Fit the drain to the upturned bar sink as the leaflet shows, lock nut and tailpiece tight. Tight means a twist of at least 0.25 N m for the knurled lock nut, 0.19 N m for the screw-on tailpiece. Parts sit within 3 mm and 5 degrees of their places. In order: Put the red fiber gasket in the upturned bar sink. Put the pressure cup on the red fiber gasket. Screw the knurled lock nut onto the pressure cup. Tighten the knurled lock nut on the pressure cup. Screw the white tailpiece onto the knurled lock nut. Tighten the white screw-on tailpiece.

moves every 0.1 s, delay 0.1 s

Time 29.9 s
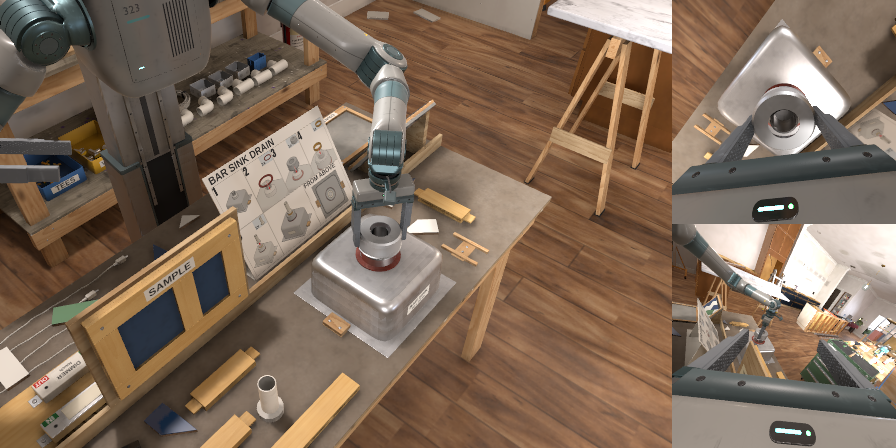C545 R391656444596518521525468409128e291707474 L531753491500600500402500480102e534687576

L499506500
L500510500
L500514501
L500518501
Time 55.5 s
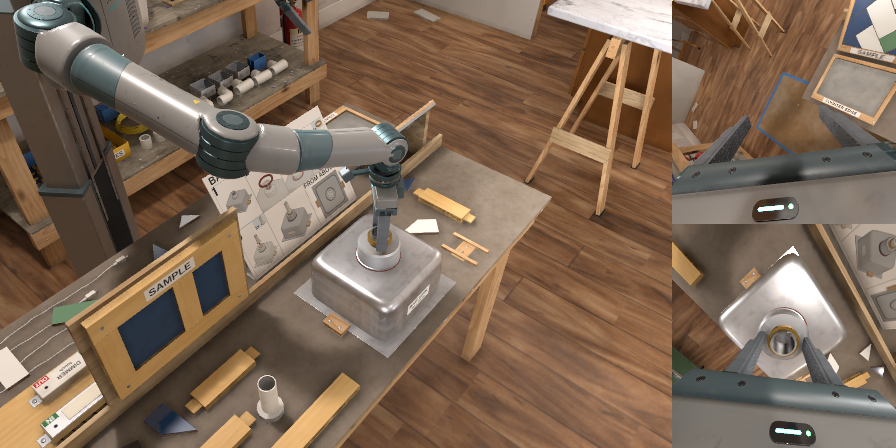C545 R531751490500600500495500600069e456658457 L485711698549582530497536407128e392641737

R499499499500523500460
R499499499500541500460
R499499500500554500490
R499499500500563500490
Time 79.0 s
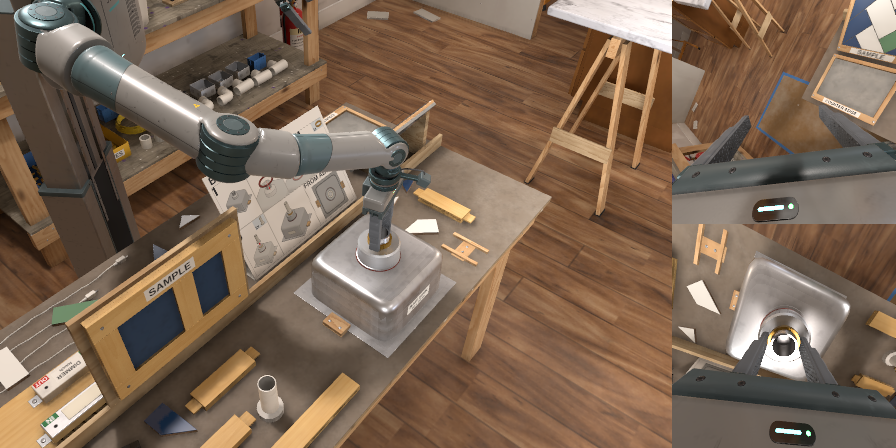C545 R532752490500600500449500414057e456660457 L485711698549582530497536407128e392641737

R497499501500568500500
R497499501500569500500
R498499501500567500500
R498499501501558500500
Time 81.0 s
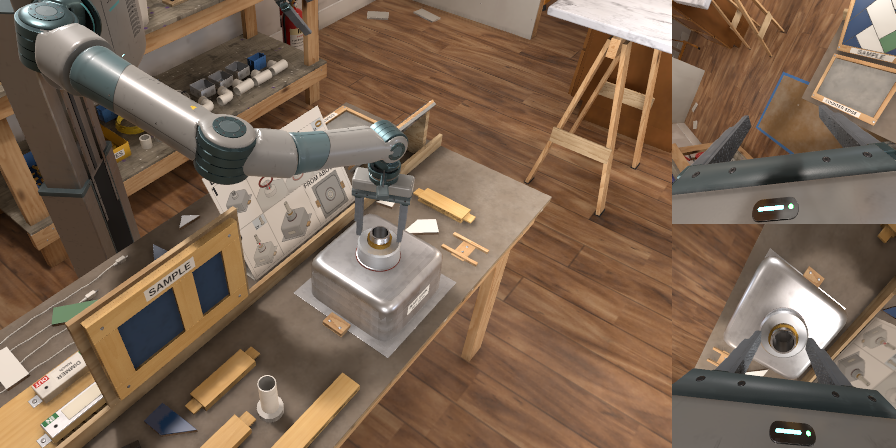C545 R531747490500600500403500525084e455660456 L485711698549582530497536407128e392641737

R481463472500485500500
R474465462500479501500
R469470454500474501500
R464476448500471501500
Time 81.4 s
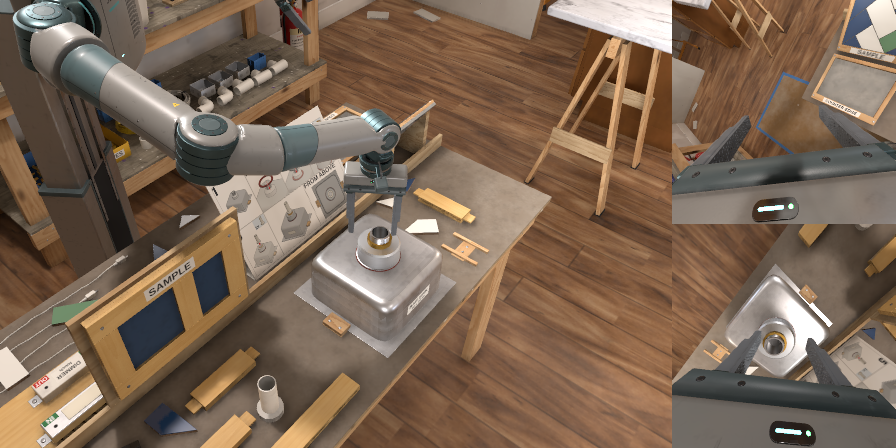C545 R525736481500600499400500506084e450652446 L485711698549582530497536407128e392641737

R463482445501470500500
R461489443501470500500
R460495442500469501500
R460501442500469501500
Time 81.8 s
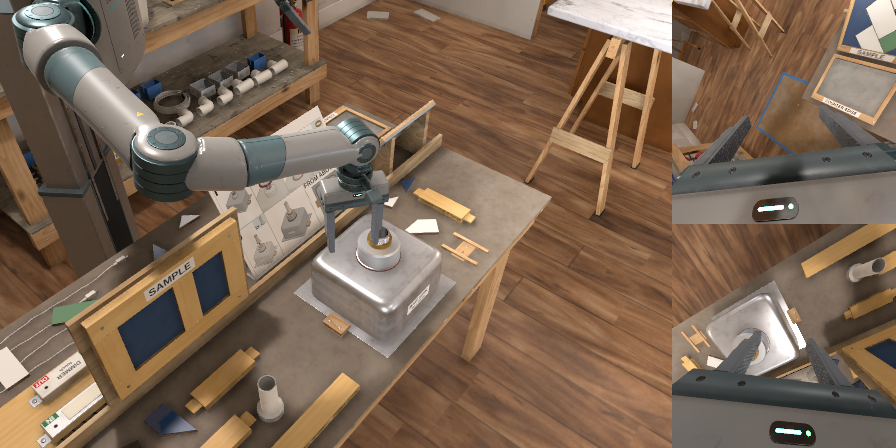C545 R513730463501600500404501472084e437648431 L485711698549582530497536407128e392641737

R460505442500469501500
R460509442500469500500
R460511443500469500500e458498475
R460515445500469500500e460497478
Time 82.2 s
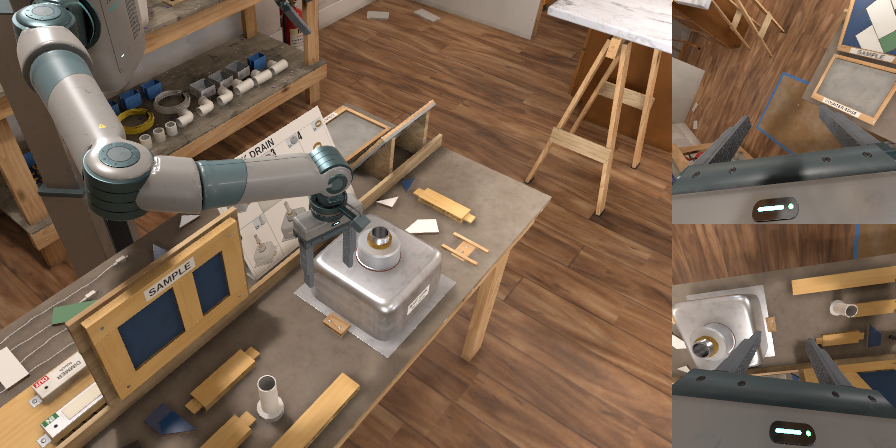C545 R498733441500600500423500437084e418647418 L485711698549582530497536407128e392641737

R460520447500469500500
R461527450500469500500
R462533452499468500500
R464536454499469500500
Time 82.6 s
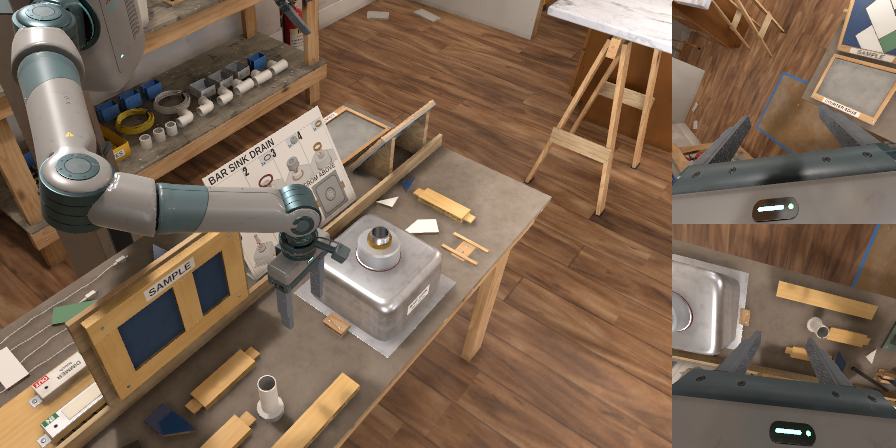C545 R487740426500600500446500416084e408647413 L485711698549582530497536407128e392641737

R464539456499469500500
R466540460500472500500
R470539465500475500500
R476535472500480500500
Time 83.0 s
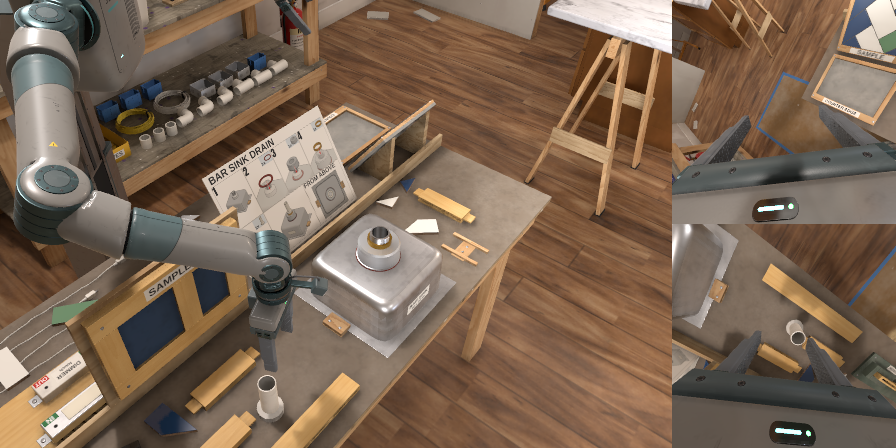C545 R476753412500600500477500403084e399650410 L485711697549582530497536407128e392641737

R483530479499485500500
R489524487499490500500
R494517494
R497510498
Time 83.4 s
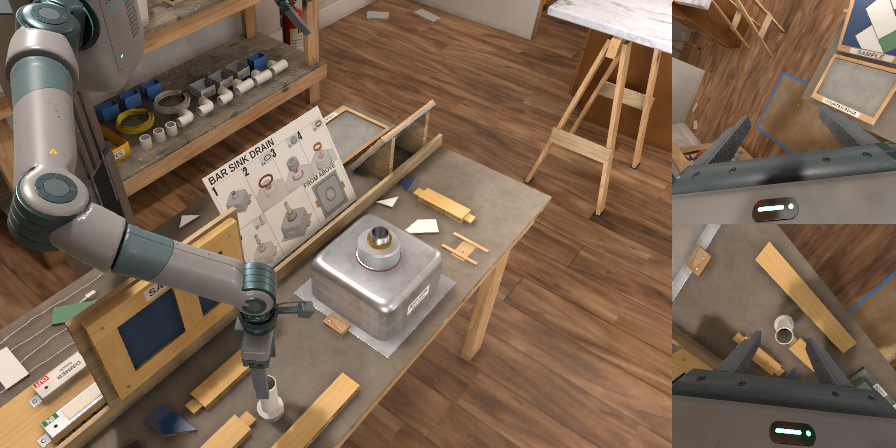C545 R471763405500600500494500400084e397653410 L485711697549582530497536407128e392641737

R498505500
hold
hold
hold
hold
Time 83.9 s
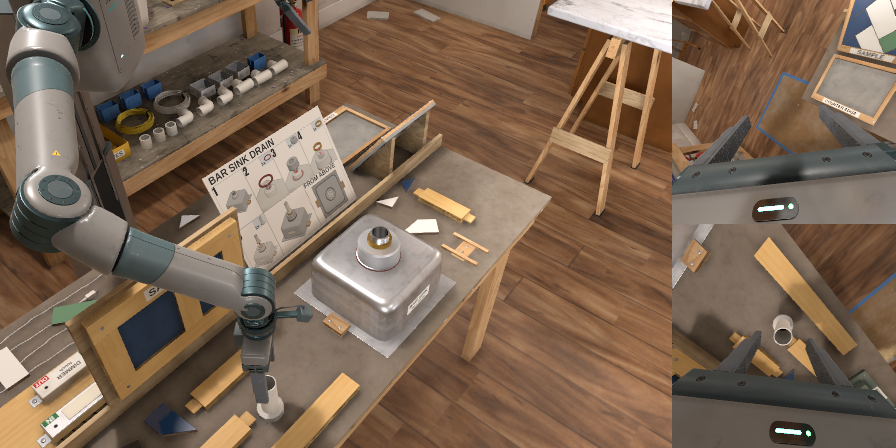C545 R470765405500600499495499400084e397654410 L485711697549582530497536407128e392641737

hold
R500499501
R500498502
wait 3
R499508500501500499486
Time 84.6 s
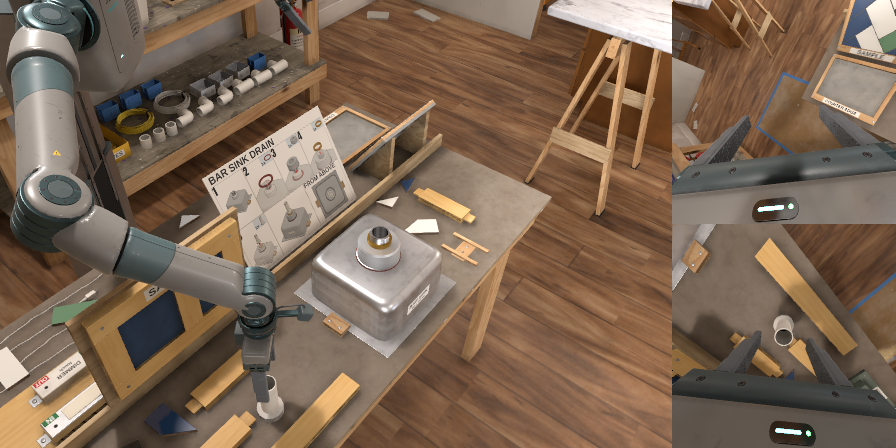C545 R470765405500600499495499400084e397654410 L485711697549582530497536407128e392641737

R500517500501499499500
R500526501
R500531501
R499530501500499500500
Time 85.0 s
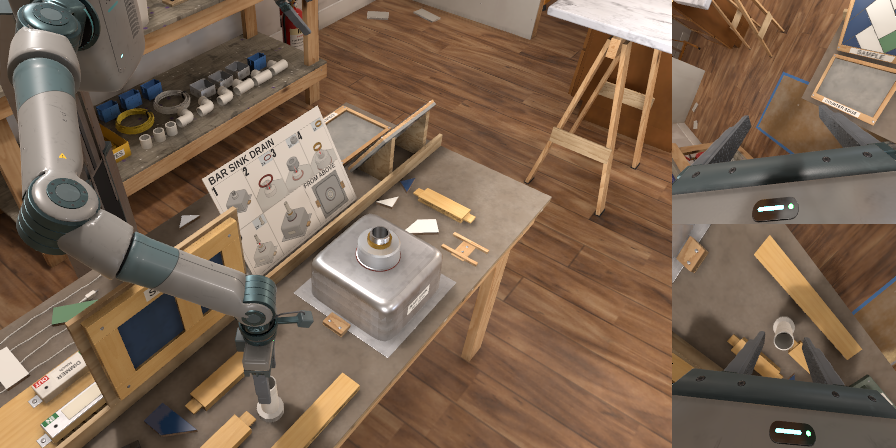C545 R471771405500600500495500400070e399656411 L485711697549582530497536407128e392641737

R499528501
R499521500e511510507
R499517501
R499511500
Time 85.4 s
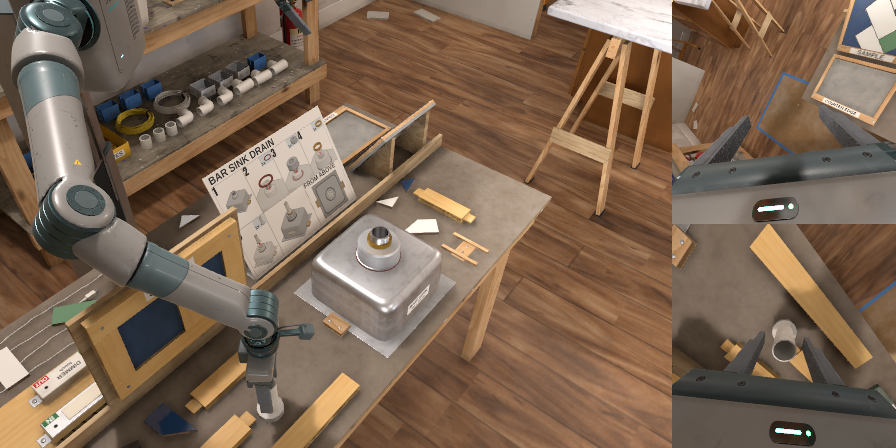C545 R471780405500600500496500400070e403662414 L485711697549582530497536407128e392641737

R499508500
hold
hold
R499500500
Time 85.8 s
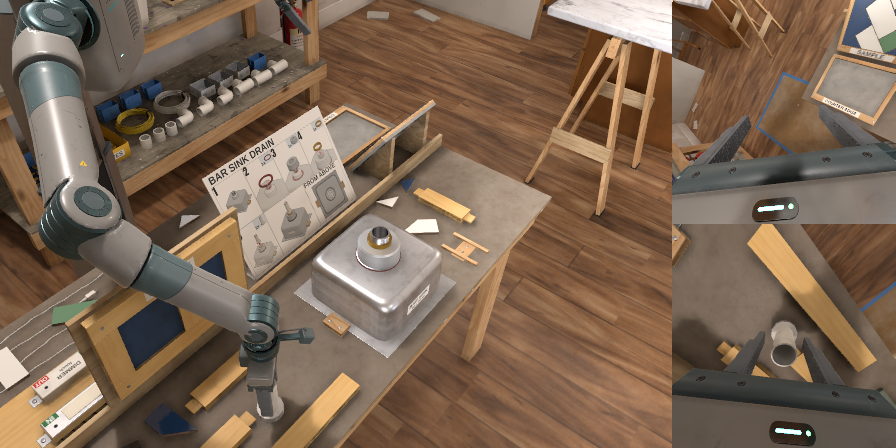C545 R471783405500600500496500400070e404663414 L485711697549582530497536407128e392641737

hold
hold
R499499500500500500463
hold
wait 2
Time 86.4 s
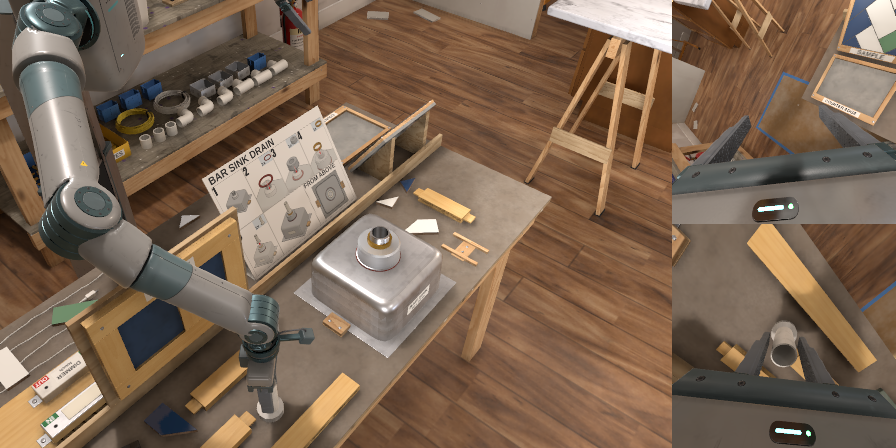C545 R471783405500600500496500400038e404663414 L485711697549582530497536407128e392641737

hold
R499499501500500500494
R499493501
R499482501
R499471500
R499463500500499500500
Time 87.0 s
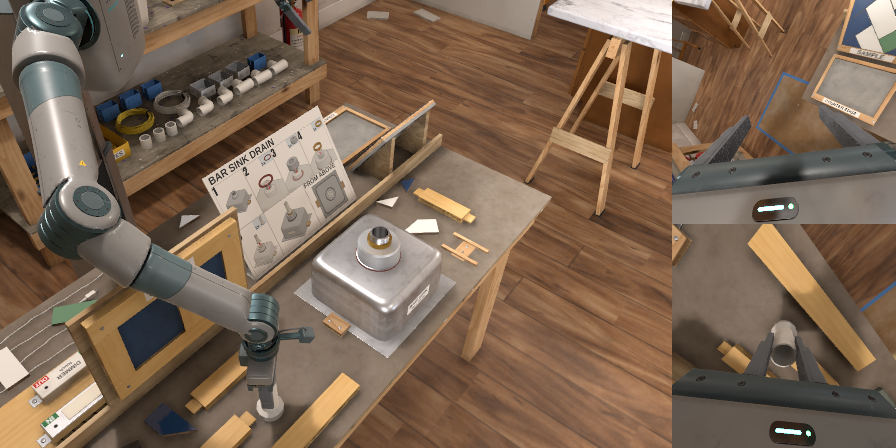C545 R471781405500600500496500400038e403662414 L485711697549582530497536407128e392641737

R499464500
R499470500
R499480501500500500500
hold
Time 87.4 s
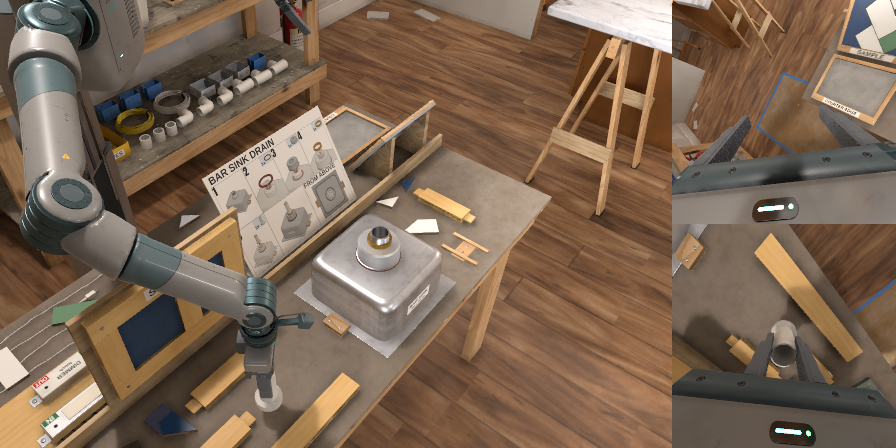C545 R471770405500600500497500400038e399656411 L485711698549582530497536407128e392641736

hold
hold
hold
R504493508500493500500
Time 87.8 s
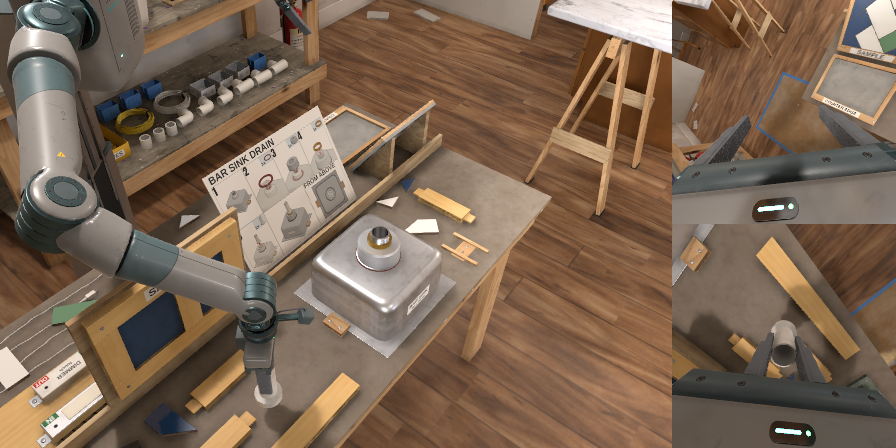C545 R471768405500600500497500400038e398655411 L485711697549582530497536407128e392641737

R510486518500486500500
R518478529500477500500
R523473536500471500500
R528469542500466500500
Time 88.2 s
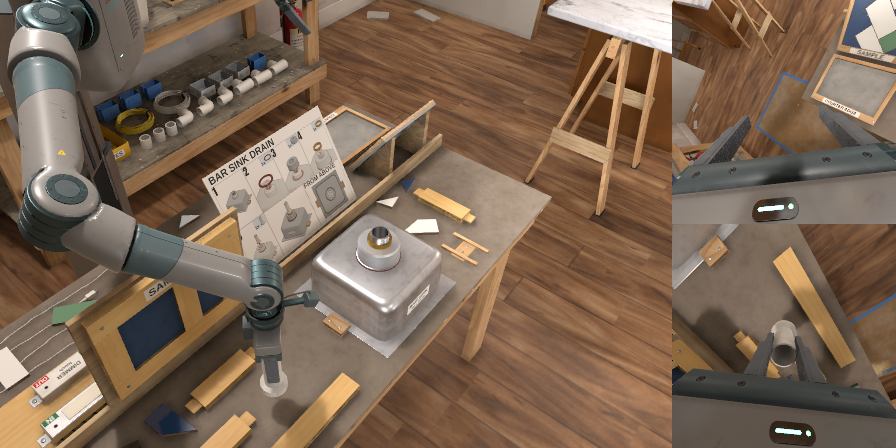C545 R476762413500600500519500402038e401654411 L485711697549582530497536407128e392641737

R530466546500463500500
R530464548500462500500e527490509
R531463549500461500500
R531463549500460500500
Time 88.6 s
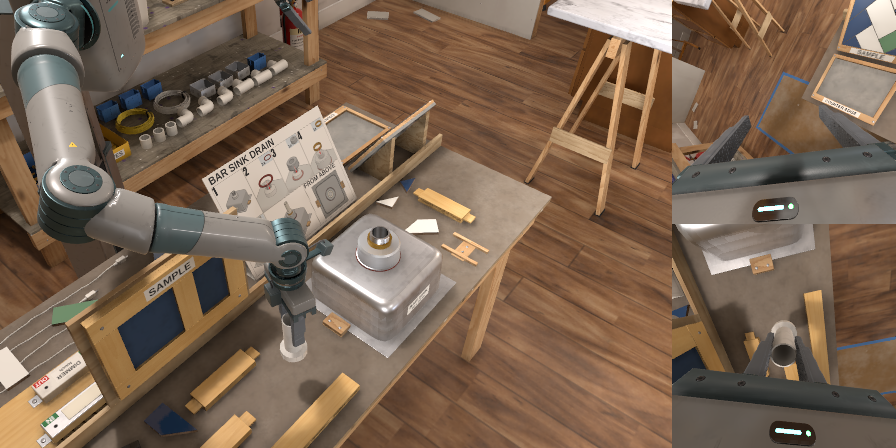C545 R485753426500600500553500415038e406652413 L485711697549582530497536407128e392641737

R532463550501460500500
R532464549500460500500
R533464549500461500500
R533465549500461500500
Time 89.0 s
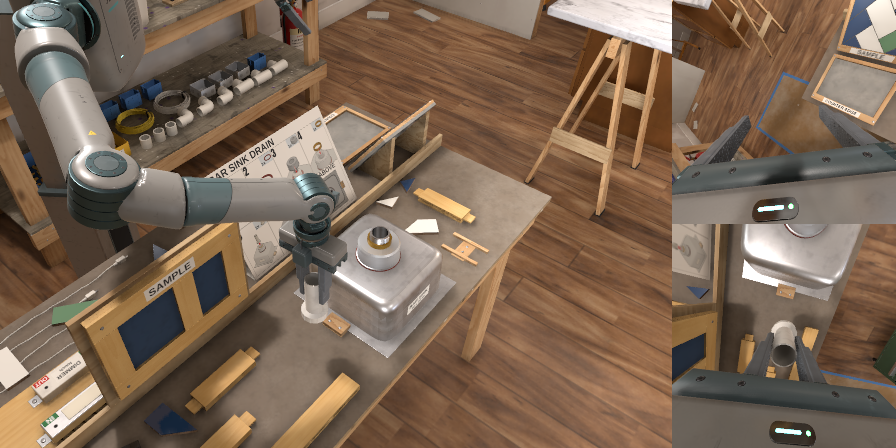C545 R496741442500600500585500448038e416649417 L485711698549582530497536407128e392641737

R534466549500460500500
R534468549500460500500
R535470550500460500500e542489531
R537475551500460500500e546490537
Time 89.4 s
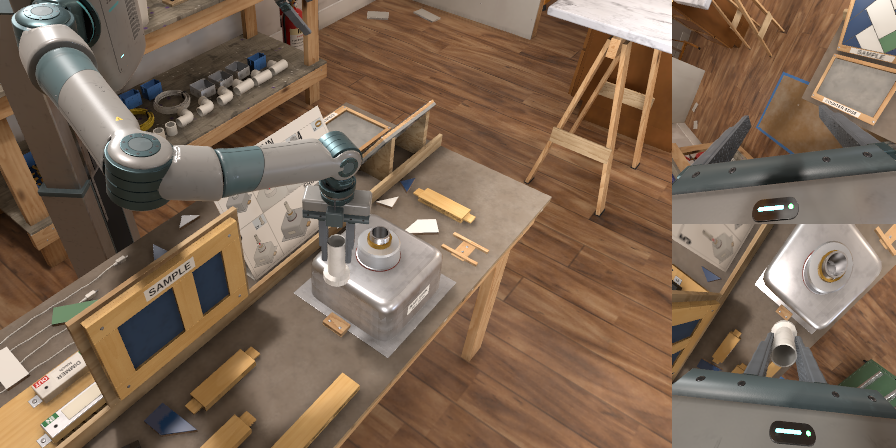C545 R509729460500600500600500497038e432645427 L485711698549582530497536407128e392641737

R538481551500461500500
R538487552500461500500
R536494551500462499500
R532500547500466499500
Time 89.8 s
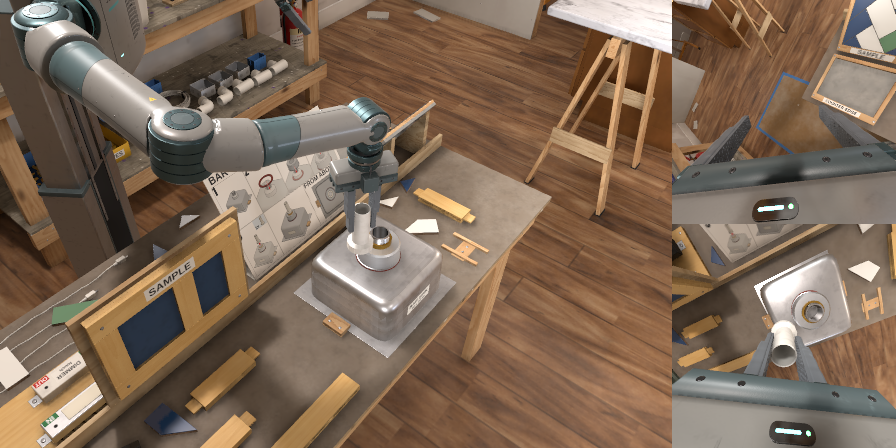C545 R520724475499600500593501536038e443644437 L485711698549582530497536407128e392641737

R527506540500471499500
R520510530500478499500
R514512520500485499500
R507511511500491500500
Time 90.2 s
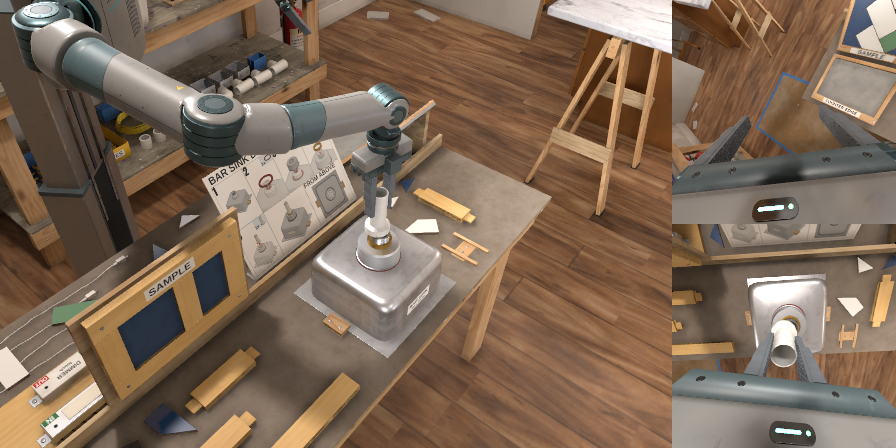C545 R529726488500600500577500563038e453645449 L485711698549582530497536407128e392641737

R502510504
R500506501
R499503499
R499501499
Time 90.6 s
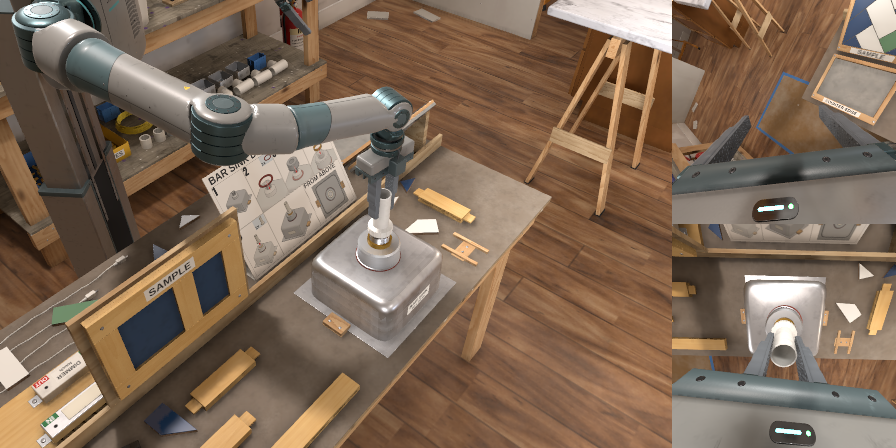C545 R531730491499600500574501568038e456647453 L485711698549582530497536407128e392641737

hold
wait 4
R498499498
hold
R498499498
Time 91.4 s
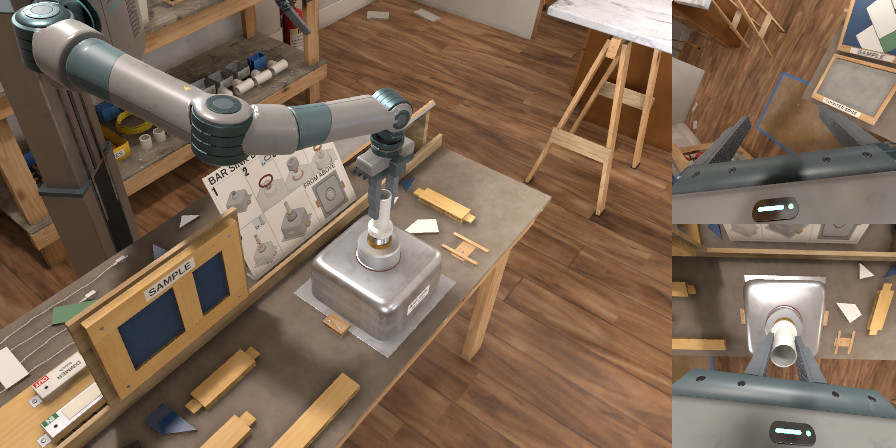C545 R531730490500600500574501568038e456648453 L485711698549582530497536407128e392641737

R498499498
hold
hold
hold
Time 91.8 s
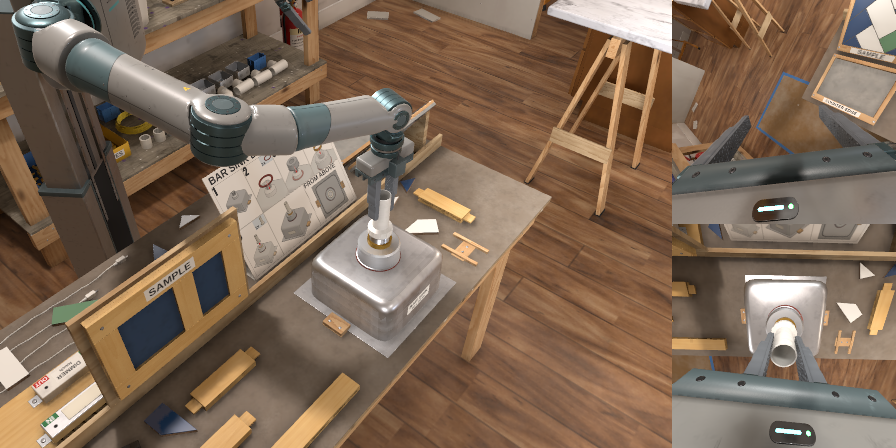C545 R531730490500600500574501568038e455648453 L485711698549582530497536407128e392641737

R498501500
R498502501501500499500
R499504501
R499505500
R499505500
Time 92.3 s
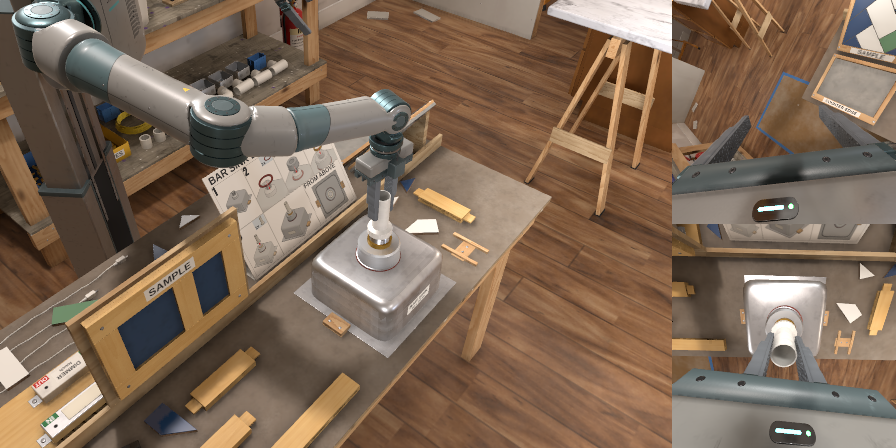C545 R531731490500600500574500568038e455648452 L485711698549582530497536407128e392641737

R499505499
hold
hold
hold
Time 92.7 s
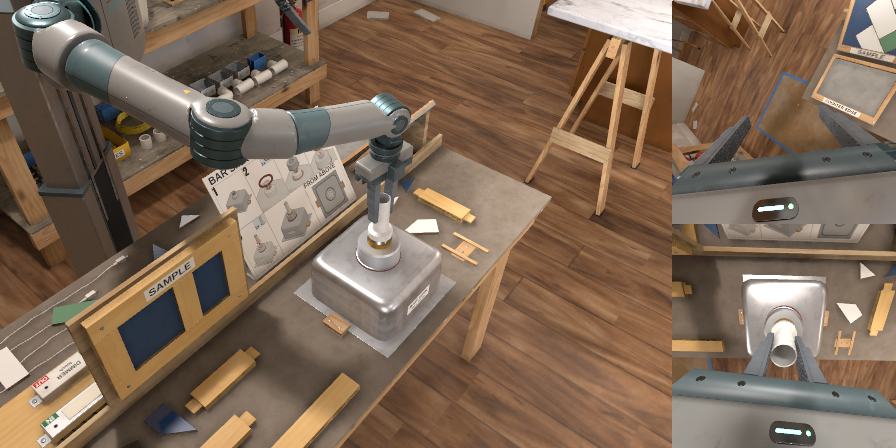C545 R531733490500600501574499568038e455649453 L485711698549582530497536407128e392641737

hold
R498500499
R498502499500502500500
R499502499500511500500
R498501499500524499500
